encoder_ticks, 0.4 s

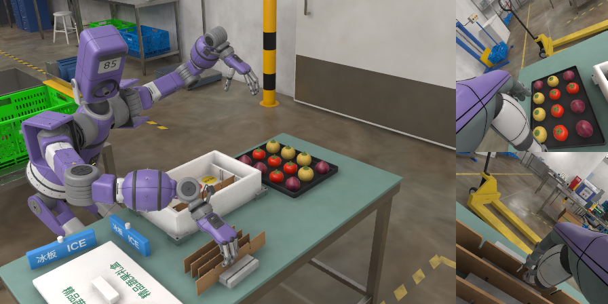R joints 125 37 -97 70 53 -57 63, 742 -246 56, 14 -4 -99, 95 -27 14, 0, tips 15 40 124, 22 52 125, 4 53 125, -13 53 122. L joints 134 76 -56 101 85 -99 23, 480 392 302, 0 0 -100, -100 0 0, 96, tips 15 12 123, 21 -106 124, 4 -106 125, -13 -107 122. Torso joints 300. Base. Camera 1219 -1127 905, -42 79 -46, 89 45 -4
3465,2465,949,2840,2651,1398,2759,0,15,40,124,22,52,125,4,53,125,-13,53,122,3574,2914,1415,3198,3017,925,2305,96,15,12,123,21,-106,124,4,-106,125,-13,-107,122,300,0,0,2048

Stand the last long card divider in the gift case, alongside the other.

3472,2467,953,2844,2655,1391,2756,0,19,72,107,20,33,116,4,44,120,-12,45,119,3574,2914,1415,3198,3017,925,2305,96,15,12,123,21,-106,124,4,-106,125,-13,-107,122,300,0,0,2048
